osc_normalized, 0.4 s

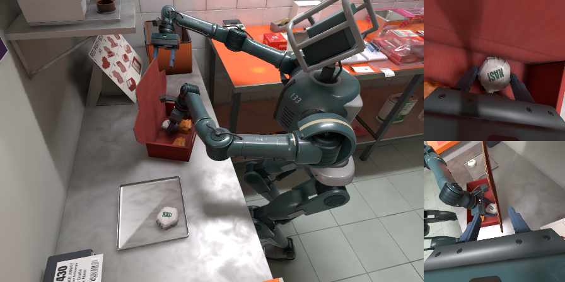R 629 -163 1052, 1 74 -68, 100 -3 -2, 59. L 590 -40 825, 45 -1 -90, -3 -100 0, 71. Base. Camera 339 788 1588, 5 -70 -71, -99 -11 3

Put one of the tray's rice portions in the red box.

[0.000, 0.000, 0.000, 0.000, 0.000, 0.000, -0.08, 0.001, -0.002, -0.009, 0.000, 0.000, 0.000, -0.52, 0.000, 0.000, 0.000]
